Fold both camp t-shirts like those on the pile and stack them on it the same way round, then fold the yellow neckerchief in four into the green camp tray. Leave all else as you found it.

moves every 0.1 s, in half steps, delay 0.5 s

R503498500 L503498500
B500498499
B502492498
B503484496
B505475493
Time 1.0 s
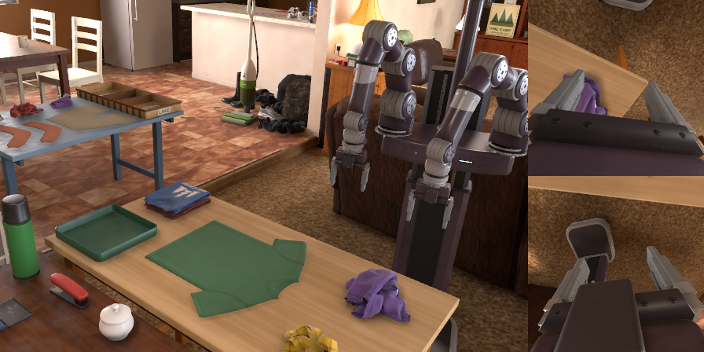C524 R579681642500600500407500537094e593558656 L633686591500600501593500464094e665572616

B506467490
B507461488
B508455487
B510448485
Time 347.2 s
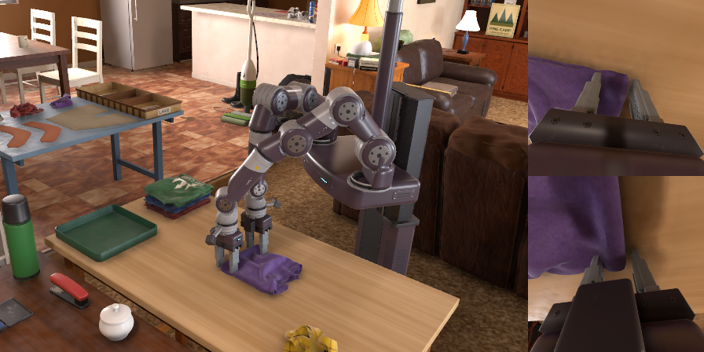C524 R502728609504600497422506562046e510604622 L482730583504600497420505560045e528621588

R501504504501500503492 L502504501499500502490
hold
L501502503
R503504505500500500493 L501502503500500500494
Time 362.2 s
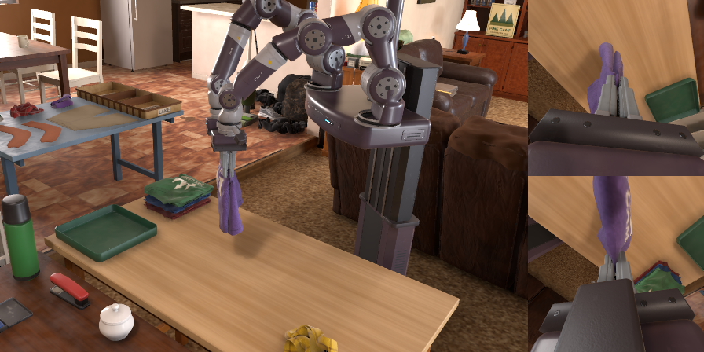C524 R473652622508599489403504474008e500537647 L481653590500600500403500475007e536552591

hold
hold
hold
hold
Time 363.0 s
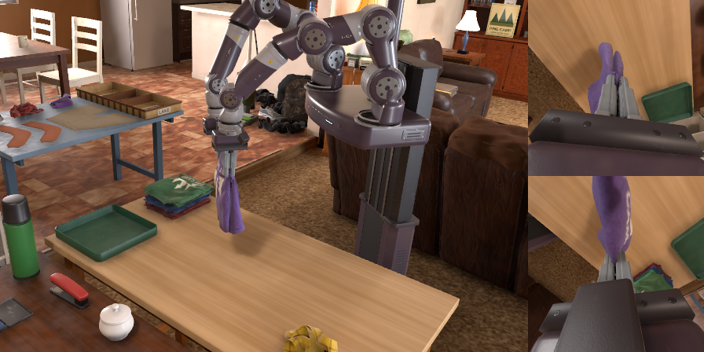C524 R471652623507599489405503469008e499537647 L482653591500600500405500469007e536551591

hold
hold
hold
hold
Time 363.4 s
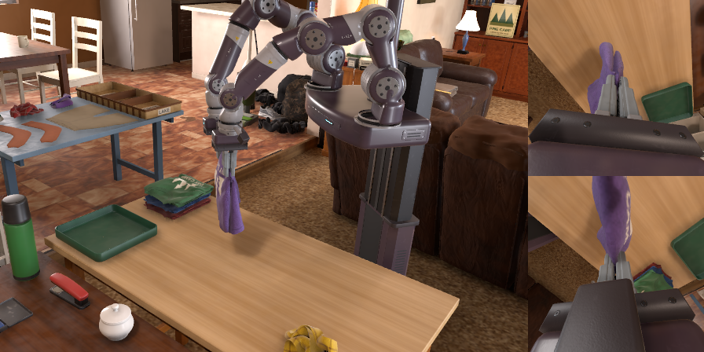C524 R471652623507599489405503469008e499537647 L482653591500600500405500469007e536551591

hold
hold
hold
hold
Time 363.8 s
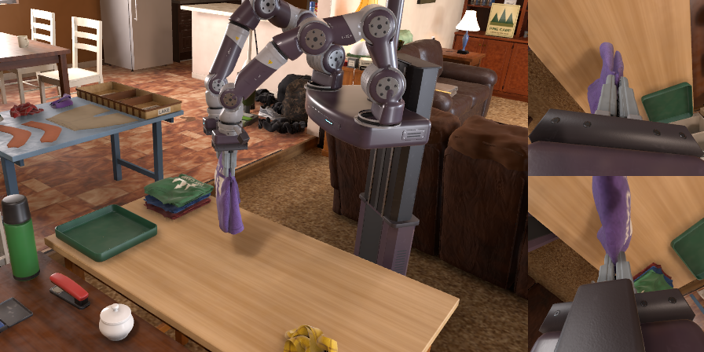C524 R471652623507599489405503469008e499537647 L482653591500600500405500469007e536551591

B500499500
B500495502
B500489506
B500483509
B500477512
B499470516
B499464519
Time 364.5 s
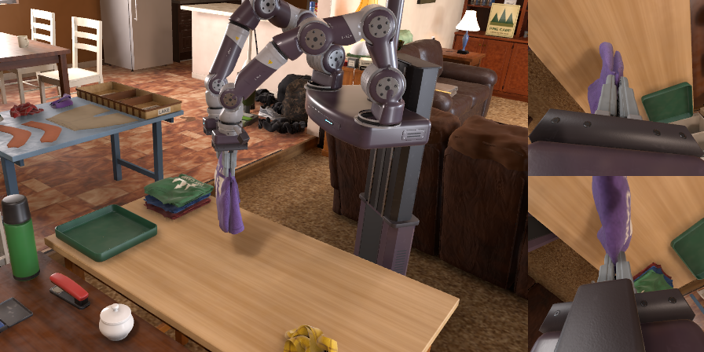C524 R471652623507599489405503469008e499537647 L482653591500600500405500469007e536551591

B500459521
B500454524
B500449526
B500445529
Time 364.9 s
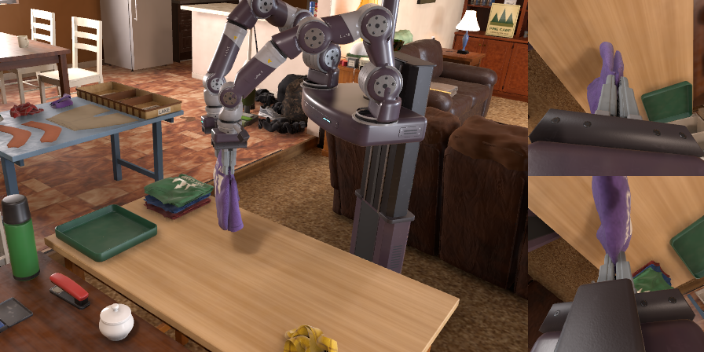C524 R469652627507599489406503466008e497537652 L481653595500600500406500466007e535551597

B501441531
B501438532
B500435534
L501498503 B500432535
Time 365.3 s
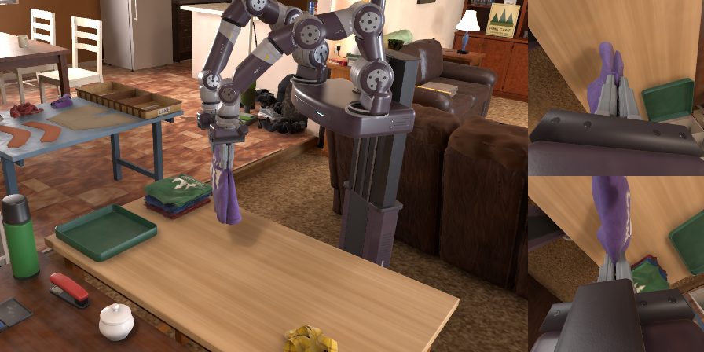C524 R465652637508599490409503460008e491537663 L478653606500600500409500459007e532551611

B501430536
B501429537
B501429538
B501429537
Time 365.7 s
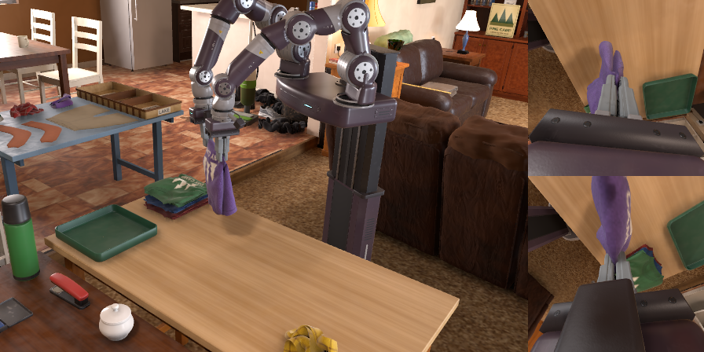C524 R457652650509599490413503451008e481537678 L473653621500600500413500451007e527551630

B500429536
B500431536
B501432536
B501434534
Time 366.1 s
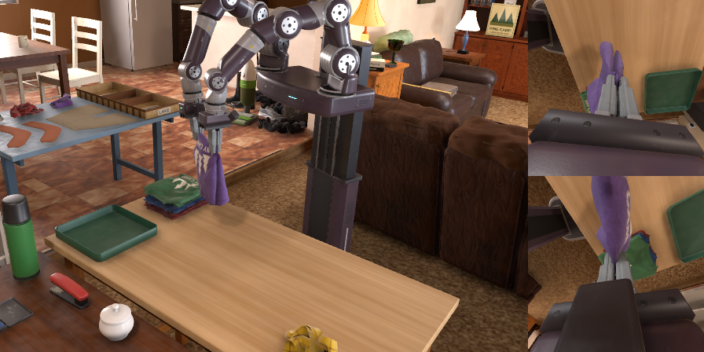C524 R446652665510599491419503442007e467537695 L466653638500600500419500441007e518551652

B500437533
B500441531
B500445529
B500449527
